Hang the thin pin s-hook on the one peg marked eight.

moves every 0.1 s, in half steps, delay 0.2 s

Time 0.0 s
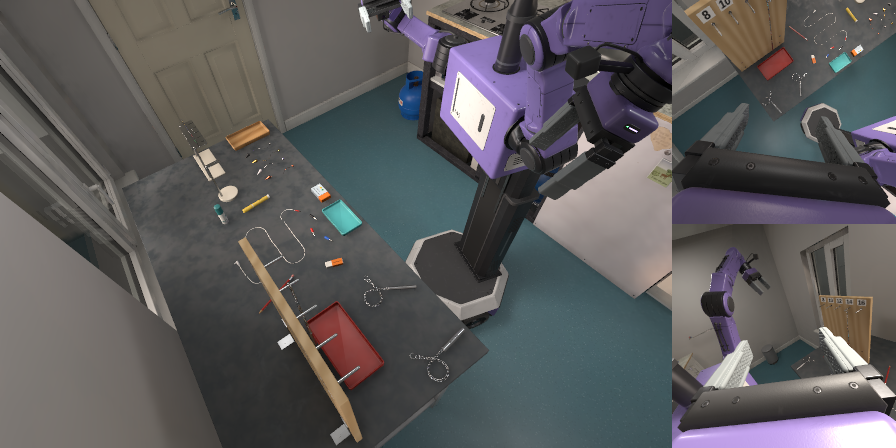C553 R522604484514507401402515487094e539652599 L565601347457590505520504598094e590591419

hold
B500500496
B500500484
B500500468
L498500504 B500500453
R499500506 L496498505 B500500441
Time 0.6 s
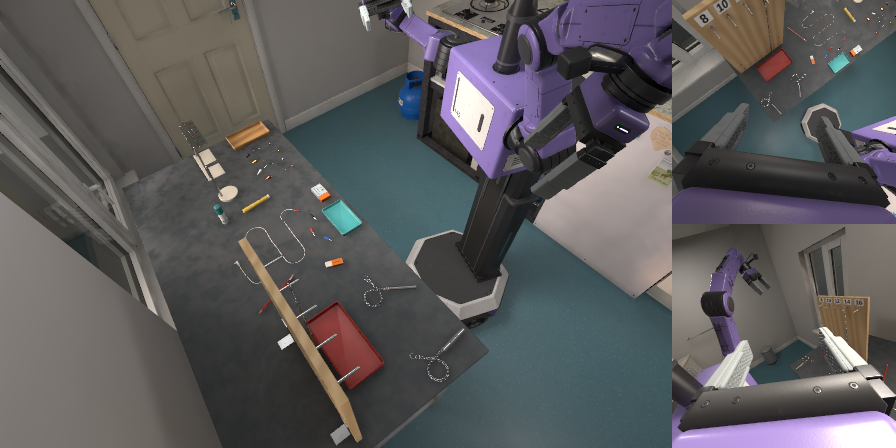C553 R522604487510507401402515491094e544652602 L559601349457590507524504597094e587591420

L496498505 B500500432
R500500504 B500500427
B500500427
B500500430
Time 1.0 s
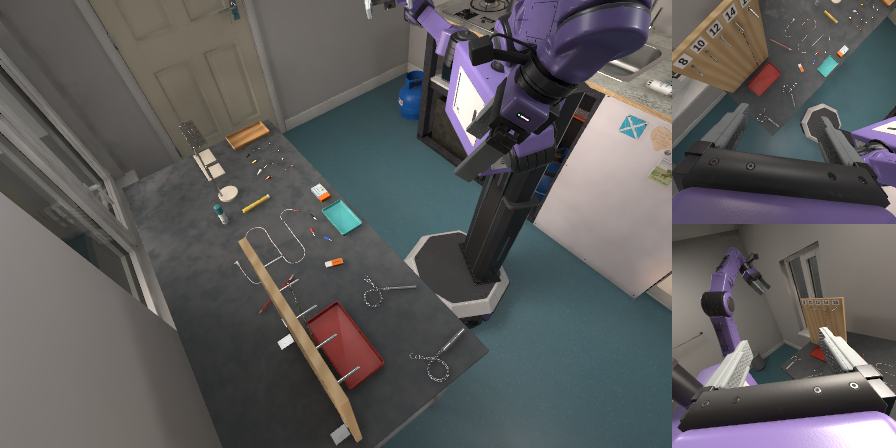C553 R524604502494507400401515507094e561652610 L537601360459590514540504592094e578591423

B500500437
B500500447
B500500460
B500500476
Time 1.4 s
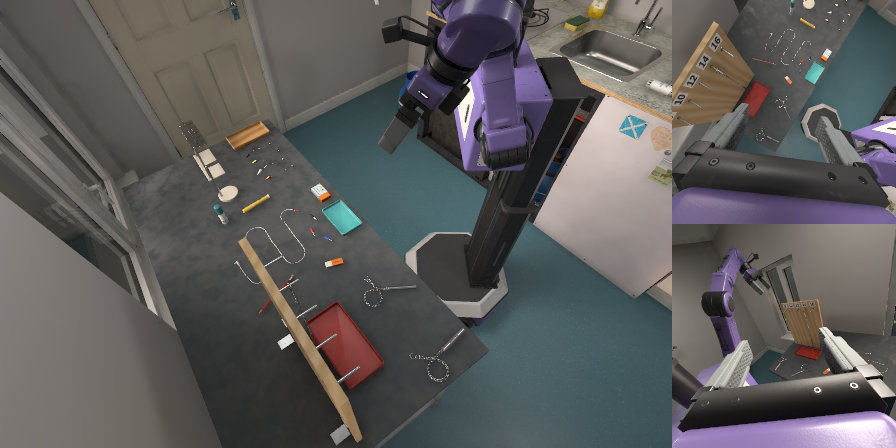C553 R530604521473507404405515528094e593653618 L513601378463590522558504581094e565591433

R500500496 L502500496 B500500491
L503500493
hold
hold
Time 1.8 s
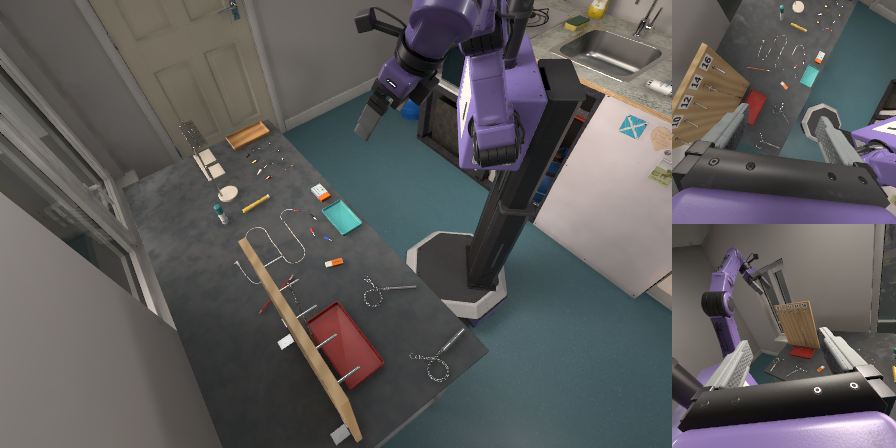C553 R532604524469507405407515532094e599653619 L509601383464590524562504578094e563591435

hold
hold
L491512494499492503460
L480526482500482504460
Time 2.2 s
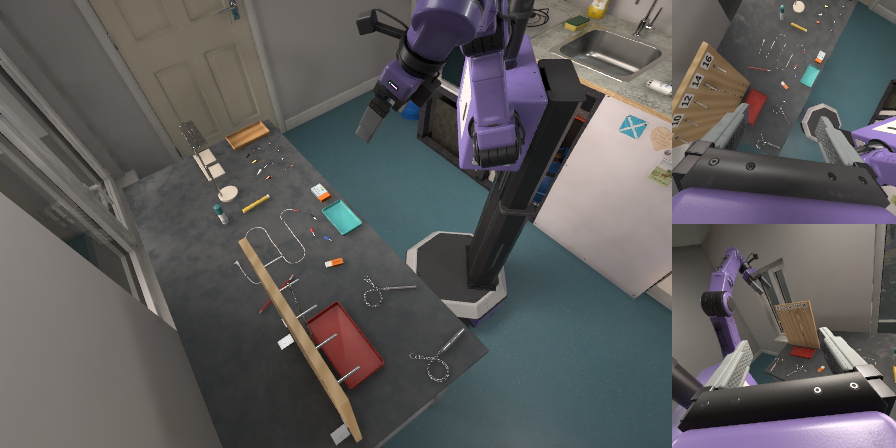C553 R531604524469507405406515532094e598653619 L509601382464590524562504579094e563591435

L465544470501472506463
L455554462502464508500
L451560458501460509500e432536523
L451560458501460509500e432540523
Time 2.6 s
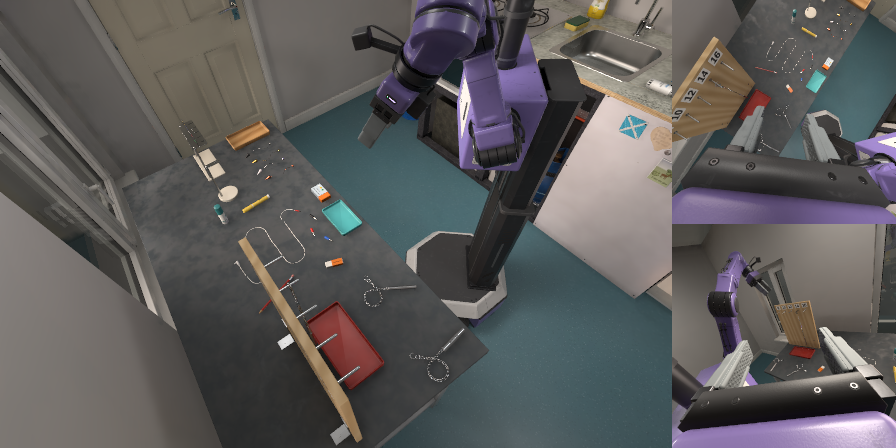C553 R532604524469507405406515532094e598653619 L504608378457588519549505587043e556594438

L452560459499460510500e435542521
L453560458500458512500e442542519
L452560457500458512500e445544517
L452562457502458511500e447544514
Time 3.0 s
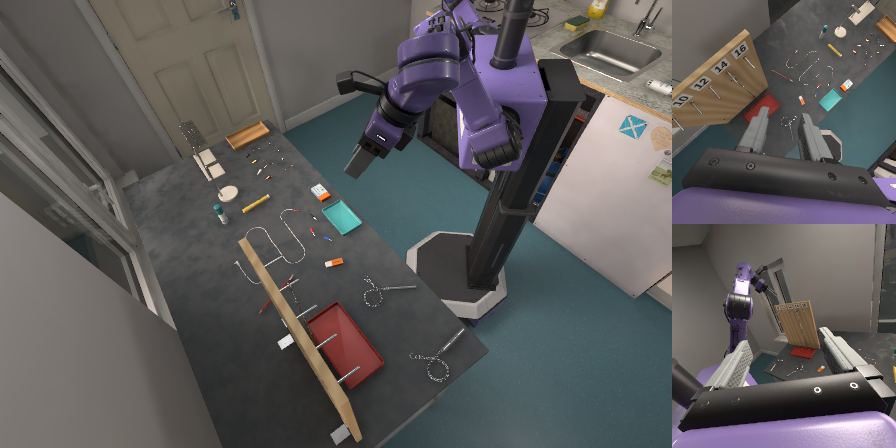C553 R531604524469507405406515532094e598653619 L494619370448585507525507597042e544601442

L452562457502460511500e448546511
L454562456502458511500
L454560456501458509500
L455562457501458509500
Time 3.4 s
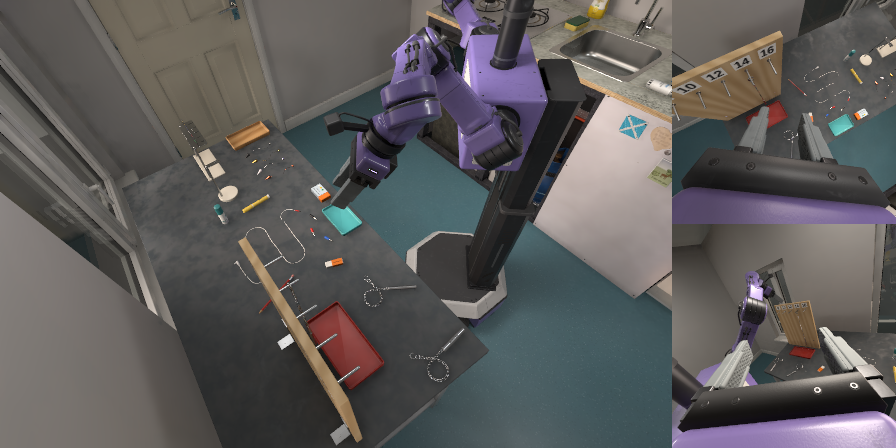C553 R531604524469507405406515532094e598652619 L486630362443582494498506600042e535609444

L455562457501460509500e458554507
L455562457500460512500e459558506
L455562457500458512500e460560503
L456560459502458511500e464558503
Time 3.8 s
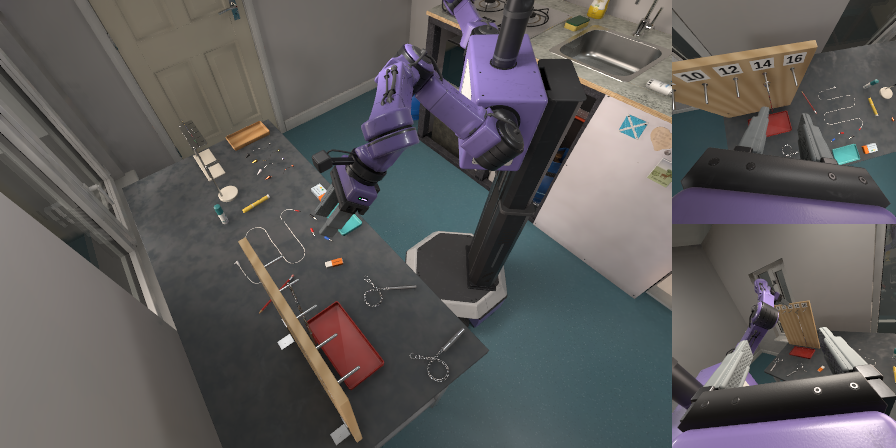C553 R531604524469507405406515532094e598652619 L477641354441578479472505596042e527619445

L461554463501464509500
L467544469501470509500
L477532479501478506500
L484520486500486504500
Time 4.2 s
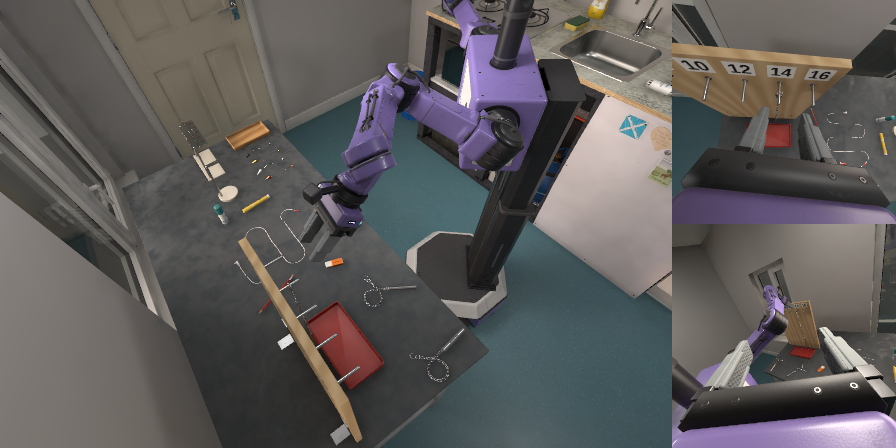C553 R531604524469507405406515532094e598653619 L470652347443575466450502587042e521628445

L493512493501492502500
L496506498
hold
hold
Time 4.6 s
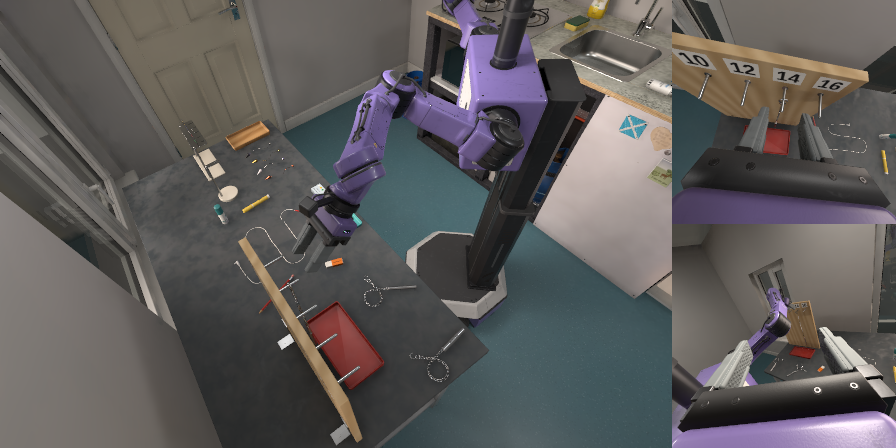C553 R531604524469507405406515532094e598653619 L468654345445574463444500583042e520630445

L500500500
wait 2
L490516492
L481532484498500501496e487522487
L468550475e480534479
L462554472500500500492
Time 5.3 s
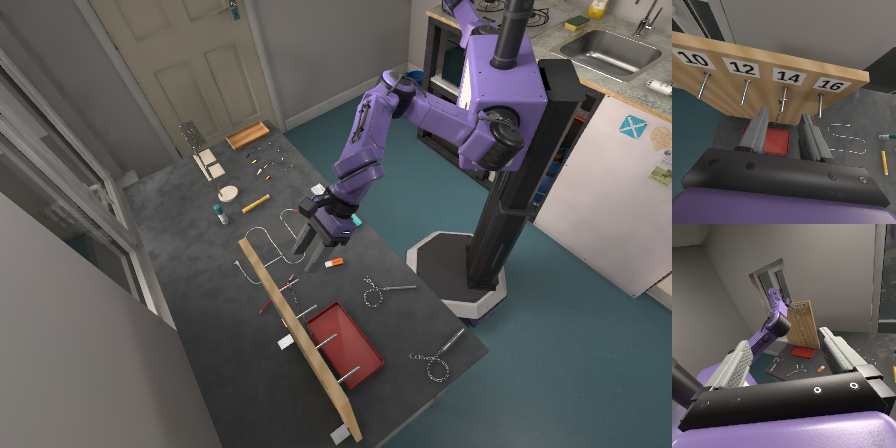C553 R532604524469507405406515532094e598653619 L467656344444574463444500583042e519632444

L463552474
L470544478
L479530485
L488518491
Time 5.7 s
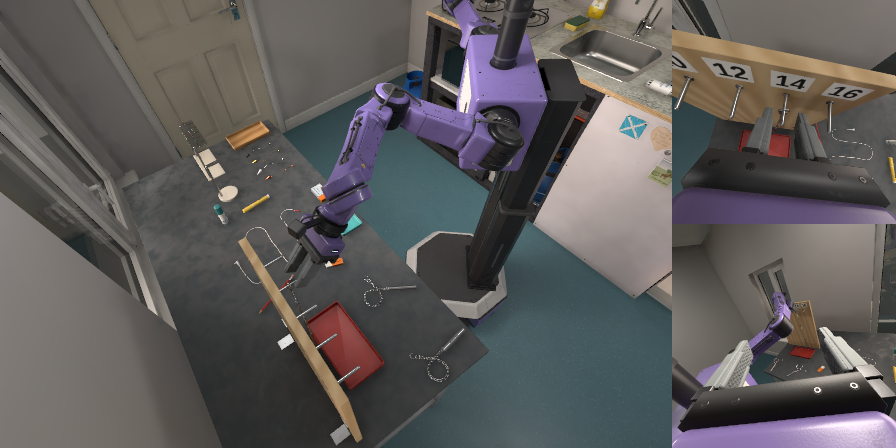C553 R531604524469507405406515532094e598652619 L460665340445575463445500583032e516636439

hold
L499502498
hold
L502500499498498501481
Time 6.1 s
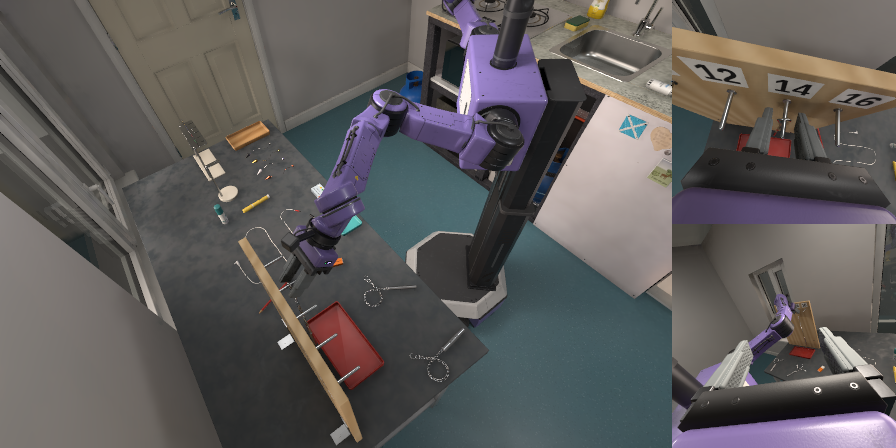C553 R531604524469507405406515532094e598652619 L458669338444574463444500583032e515638437

hold
L500500500500500500500
hold
L500500500500500500495
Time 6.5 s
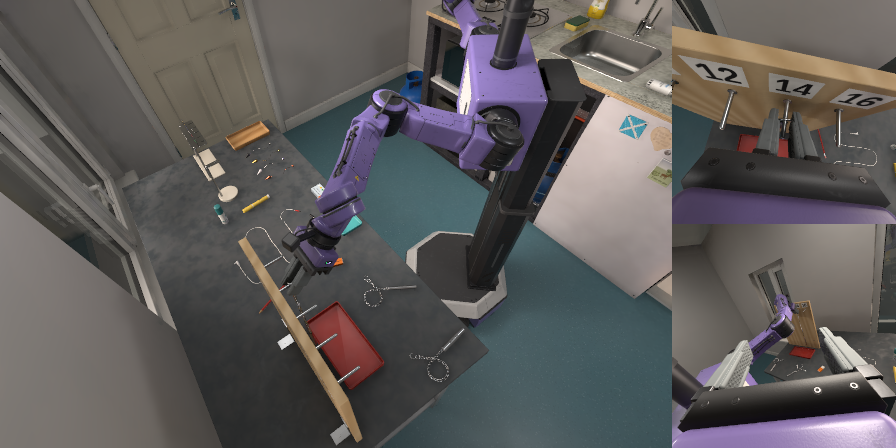C553 R531604524469507405406515532094e598652619 L458669338444574462444500583018e515638438

hold
L500500500
hold
hold
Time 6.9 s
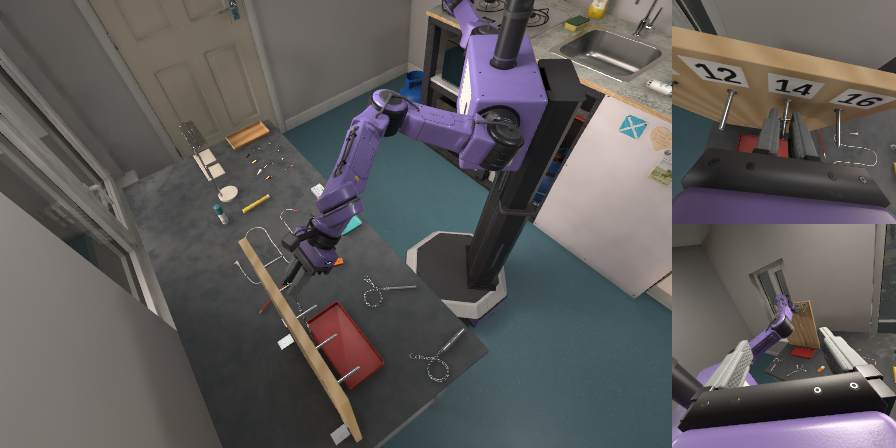C553 R531604524469507405406515532094e598652619 L458669338444574462444500583017e515638438

L505496504e499502503
L511492507502502499500e501500506
L521492515
L529496520
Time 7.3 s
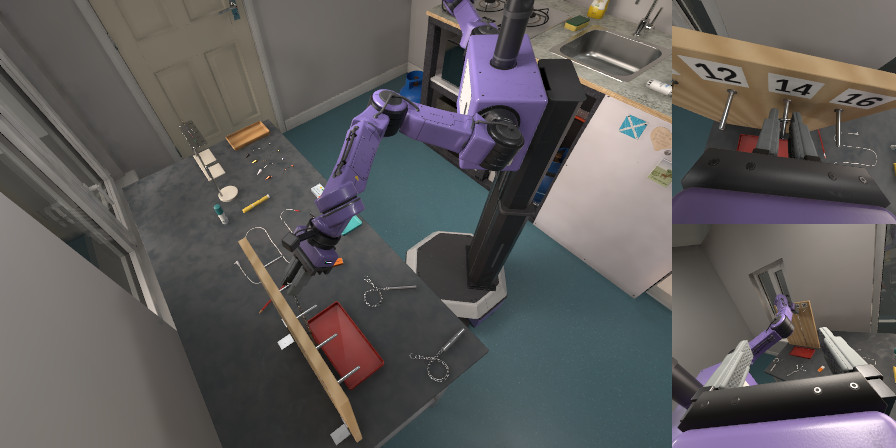C553 R531604524469507405406515532094e598652619 L458669338444574462444500583018e515638438

L528498518
L520500514
L516500511
L518500510
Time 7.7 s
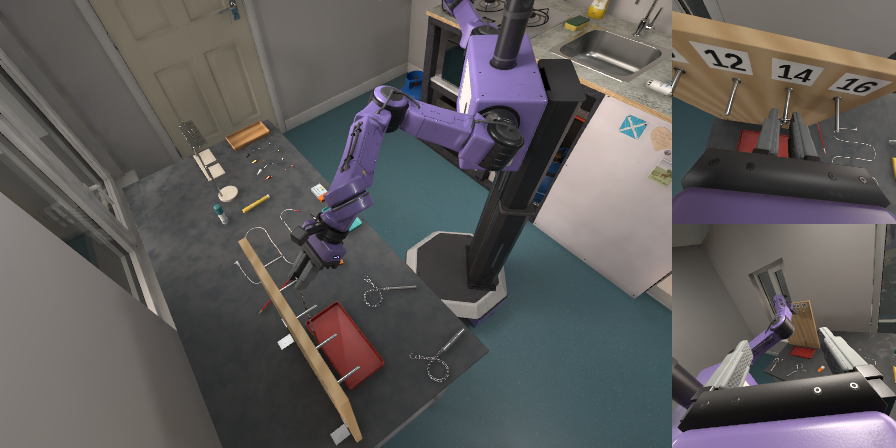C553 R531604524469507405406515532094e598653619 L463668341444574463445500583017e517637442

L530500507
L540500501e504496510
L548500482e499494491
L549500461e496492470
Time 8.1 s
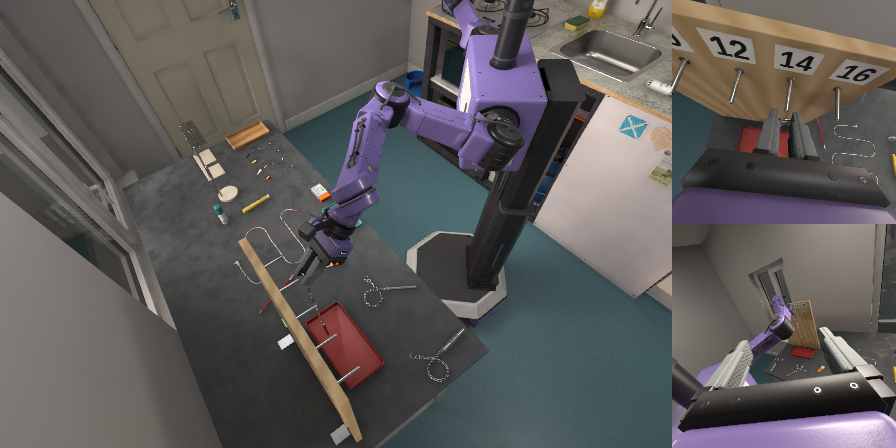C553 R531604524469507405406515532094e598652619 L467668343444574463445500583017e518636445

L547500443502500499500e494488452
L547500431
L550500420
L554500413501500497500e500482416
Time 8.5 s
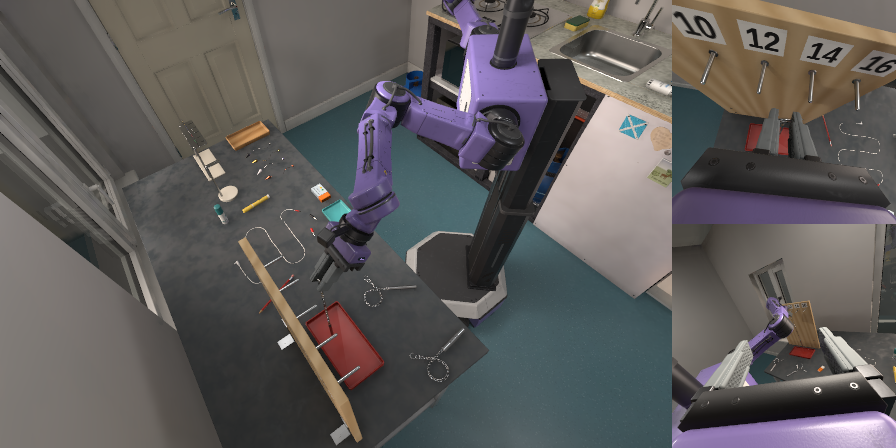C553 R531604524469507405406515532094e598653619 L475668337445575463445500583018e517635440

L555498405e504486406
L554498404e508490406
L549500411500498500500e512490413
L548500421e515494421
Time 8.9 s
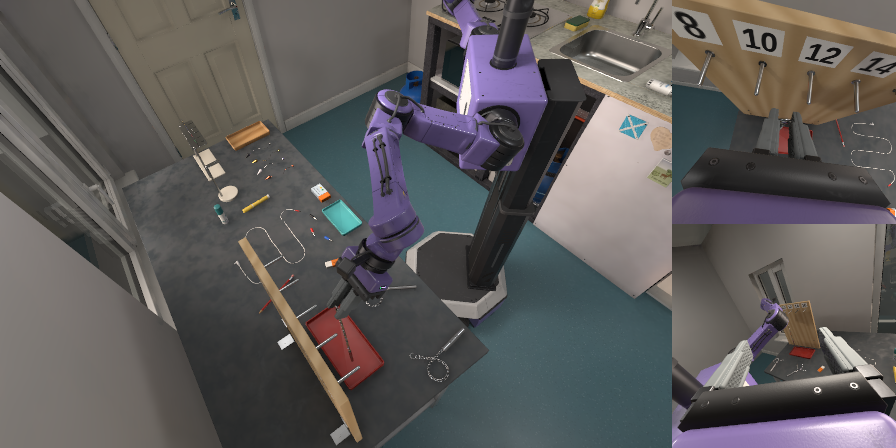C553 R531604524469507405406515532094e598653619 L485668319446576464445500583018e517631421

L542498430500498500500e516496431
L535498439e519498435
L524498450e515500448
L513500464499500498500
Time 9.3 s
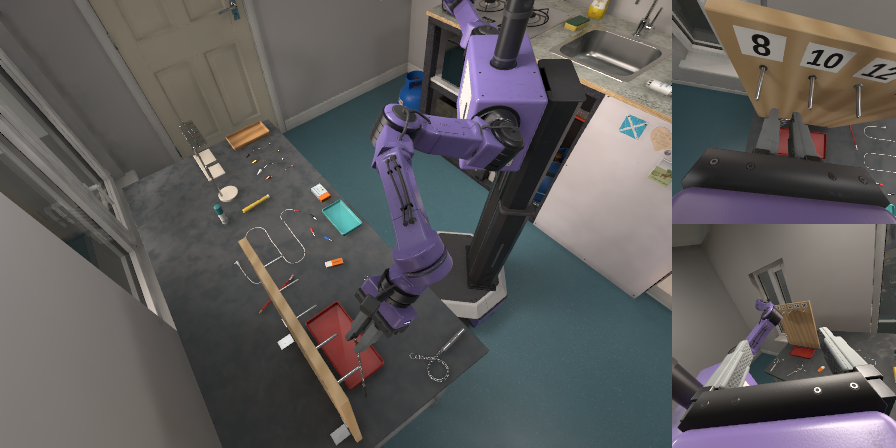C553 R531604524469507405406515532094e598653619 L493668305446576464444499583017e520630407

L505498478
L502500492500500500500
L500498500
hold
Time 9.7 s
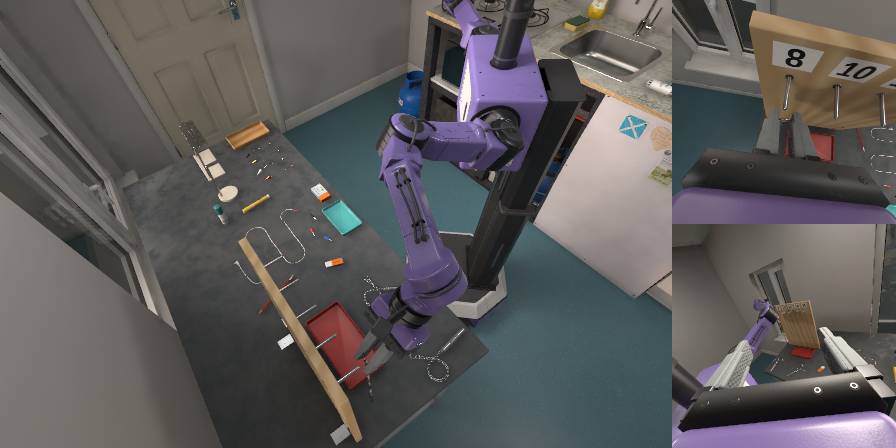C553 R531604524469507405406515532094e598652619 L496668298447577464444500583017e522630402

hold
L500500500
hold
hold
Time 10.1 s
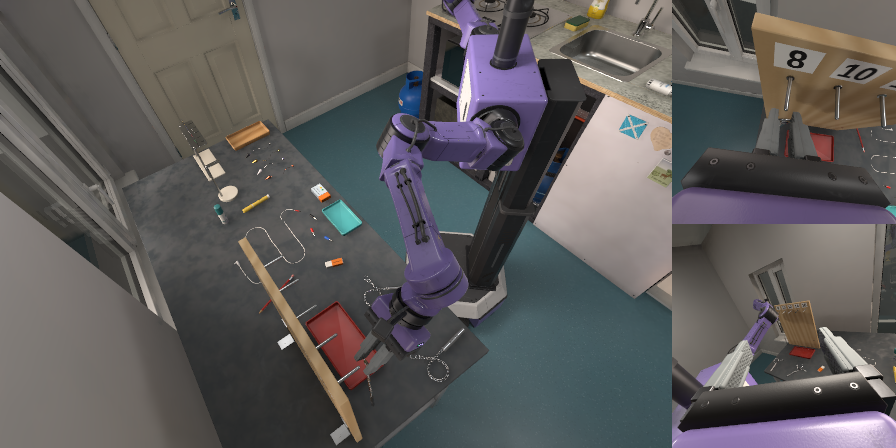C553 R531604524469507405406515532094e598652619 L496668298447577464444500583017e522630402

hold
hold
hold
hold
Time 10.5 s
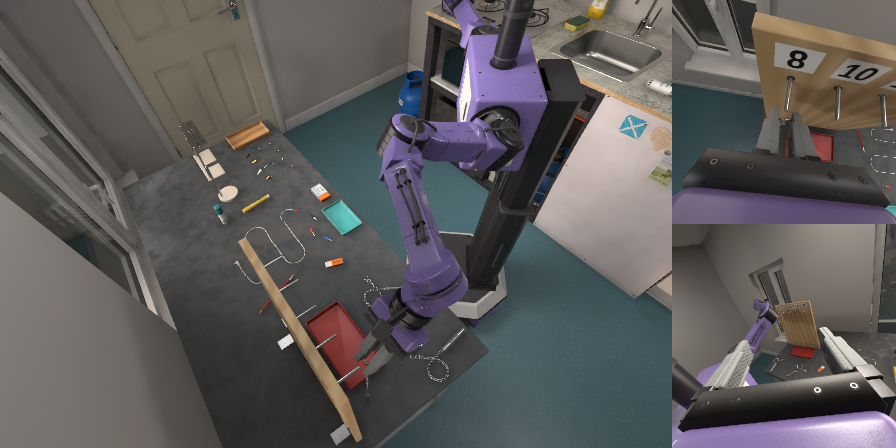C553 R531604524469507405406515532094e598652619 L496668298447577464444500583017e522630402

hold
hold
hold
hold
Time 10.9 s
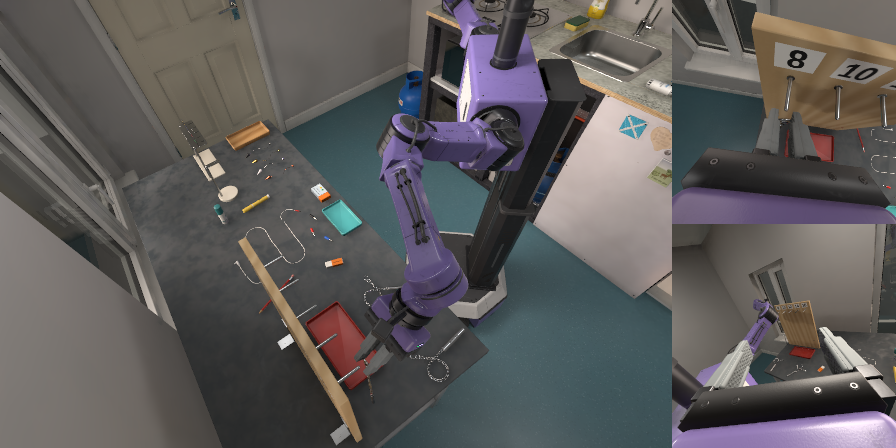C553 R531604524469507405406515532094e598652619 L496668298447577464444500583017e522630402

hold
hold
hold
hold
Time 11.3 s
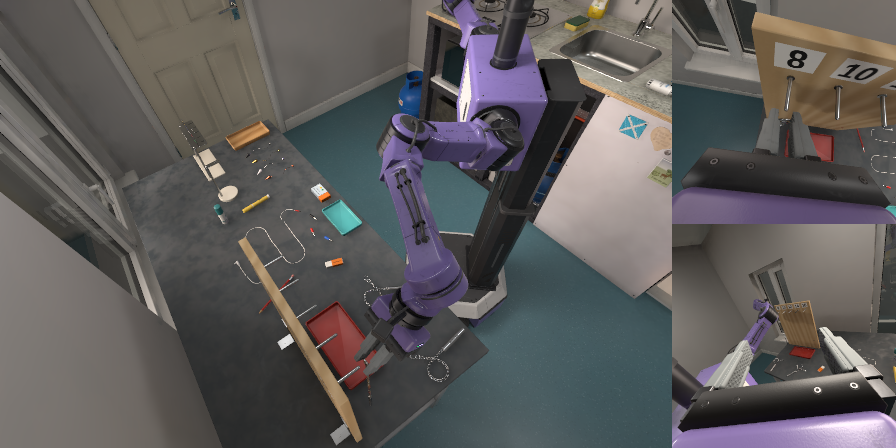C553 R531604524469507405406515532094e598652619 L496668298447577464444500583017e522630402

hold
hold
L493498497
L489498493
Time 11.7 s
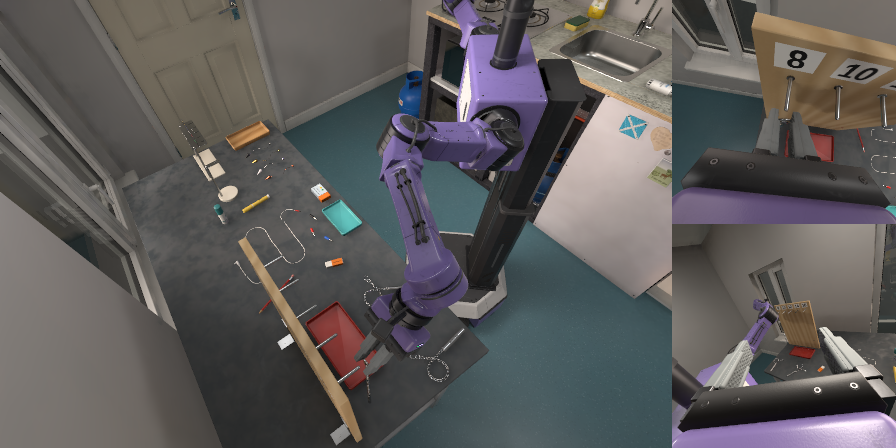C553 R531604524469507405406515532094e598652619 L496668298447577464444500583017e522630402

L484498489
L483498487
L483498487
L484500489498498501500
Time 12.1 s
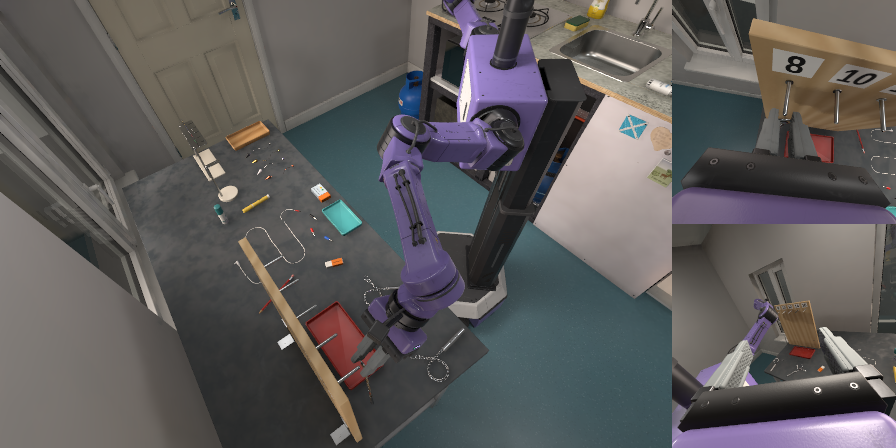C553 R531604524469507405406515532094e598652619 L494668297447577465444500583017e522630400

L484500489
L484500489
L484500489
L484502489
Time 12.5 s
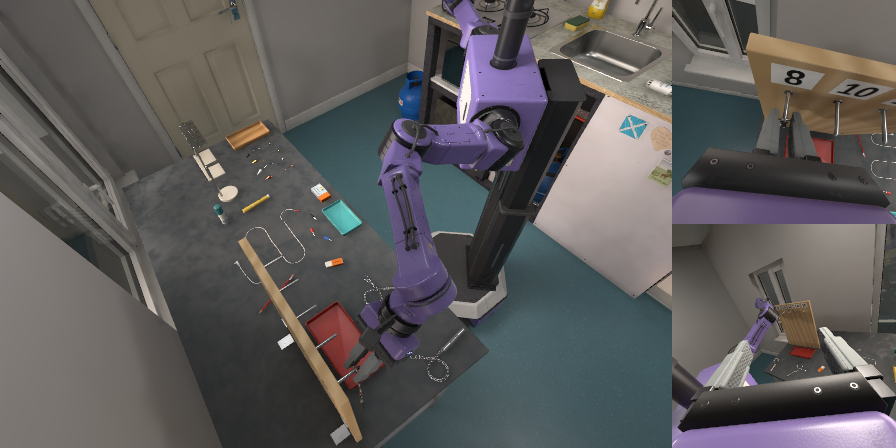C553 R531604524469507405406515532094e598652619 L490668295447577464444500583017e523631398

L489504493e499512491
L495504496
hold
L500500500
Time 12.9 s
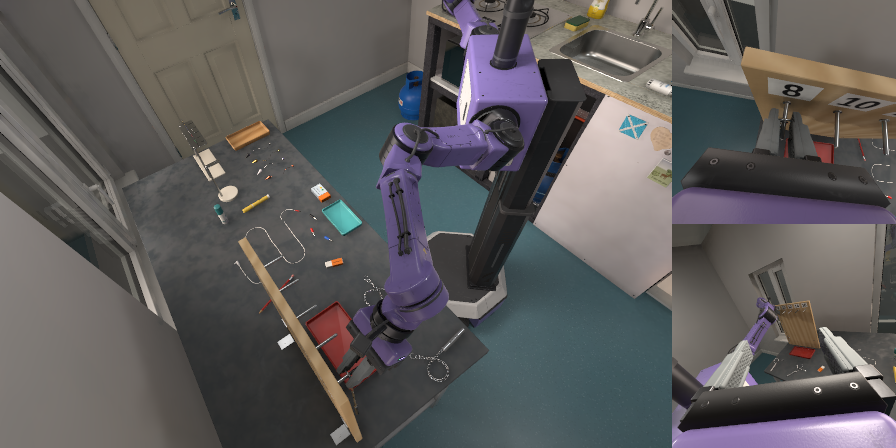C553 R531604524469507405406515532094e598653619 L488668293447576464444500583017e523632397

hold
hold
hold
hold
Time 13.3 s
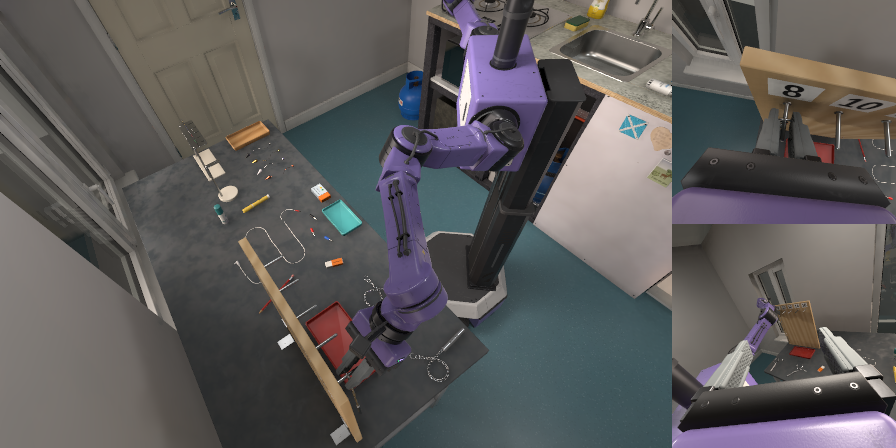C553 R531604524469507405406515532094e598653619 L488669293447576464444500583017e523633396

hold
hold
hold
hold
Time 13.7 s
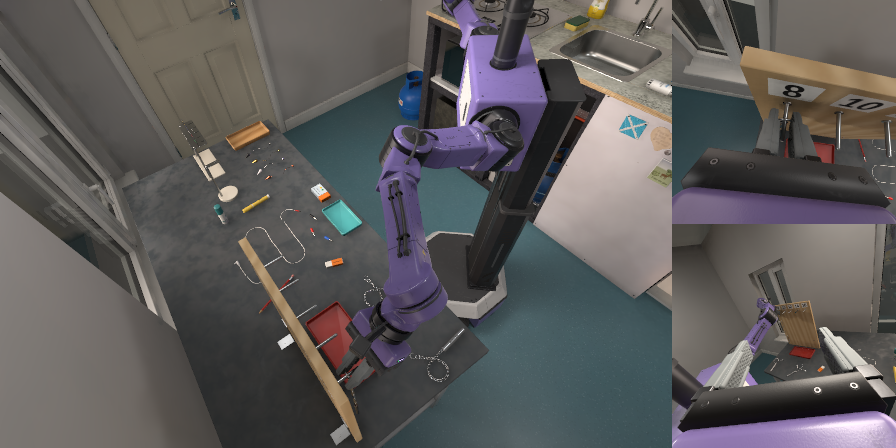C553 R531604524469507405406515532094e598653619 L488669293447576464444500583017e523633396

hold
hold
hold
hold
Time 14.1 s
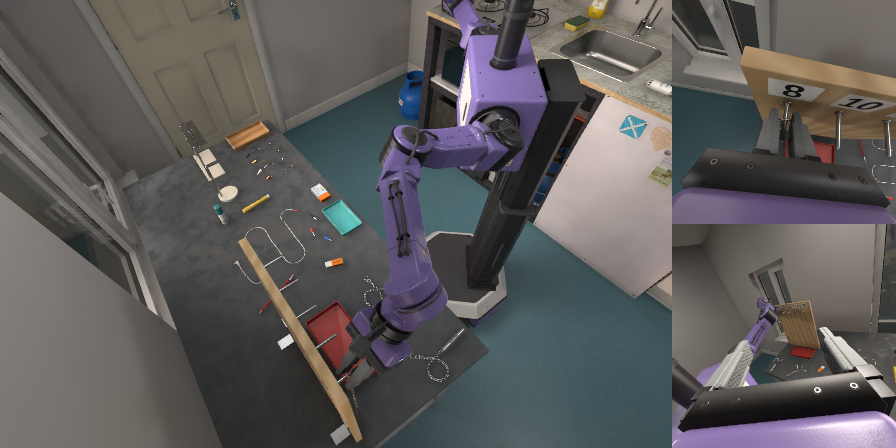C553 R531604524469507405406515532094e598653619 L488669293447576464444500583017e523633396

hold
hold
hold
hold
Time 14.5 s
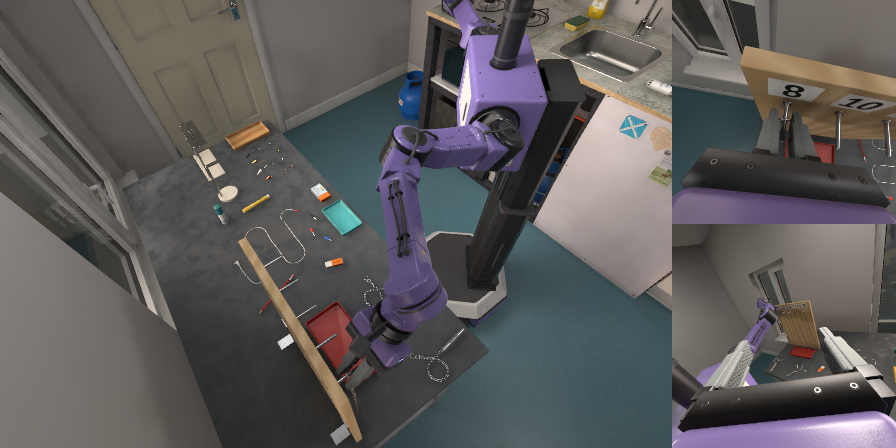C553 R531604524469507405406515532094e598653619 L488669293447576464444500583017e523633396

hold
L501500502500500500517
hold
hold
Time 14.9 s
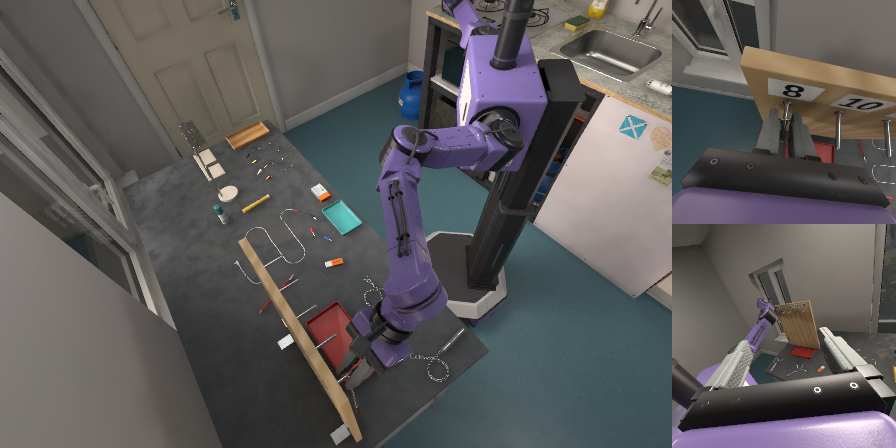C553 R531604524469507405406515532094e598653619 L488669293447576464444500583017e523633396

hold
L503498501500500500510
L511490507
L527476517500500500515
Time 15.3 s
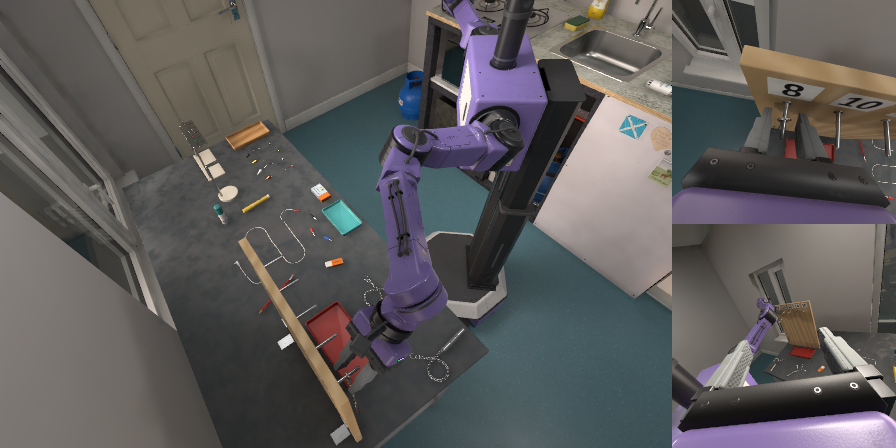C553 R531604524469507405406515532094e598653619 L488669293447576464444500583045e523633397

L546458533
L563444546e502460541
L575436553e506456544
L574436551e509458541
